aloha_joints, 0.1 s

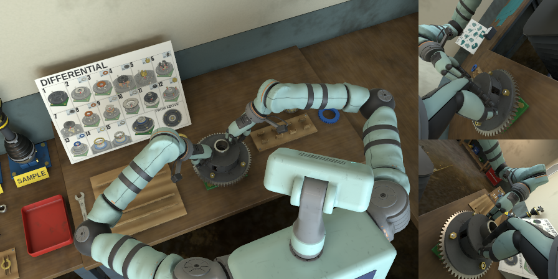R joints 87 55 -59 110 116 -72 3, 474 -26 143, 8 1 -100, 3 100 1, 0, tips 13 30 105, 13 49 106, 5 37 63. L joints 66 56 -39 117 117 -86 1, 455 91 114, 8 -1 -100, -1 100 -1, 0, tips 13 -30 105, 14 -43 104, 6 -36 63. Torso joints 167. Base. Camera -85 269 1180, 49 -18 -85, -37 -93 -1
[1.151, 0.984, -0.674, 2.042, 2.035, -1.498, 0.024, 0.00, 0.013, -0.030, 0.105, 0.014, -0.043, 0.104, 0.006, -0.036, 0.063, 1.521, 0.951, -1.023, 1.923, 2.030, -1.253, 0.052, 0.00, 0.013, 0.030, 0.105, 0.013, 0.049, 0.106, 0.005, 0.037, 0.063, 0.167, 0.000, 0.000, 0.000]

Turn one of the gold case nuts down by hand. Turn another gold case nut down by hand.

[1.166, 1.005, -0.700, 2.036, 1.870, -1.429, 0.277, 0.01, 0.012, -0.030, 0.105, 0.013, -0.048, 0.106, 0.006, -0.036, 0.063, 1.566, 0.949, -1.085, 1.890, 1.860, -1.203, 0.351, 0.00, 0.012, 0.031, 0.104, 0.013, 0.048, 0.106, 0.005, 0.037, 0.063, 0.167, 0.000, 0.000, 0.000]
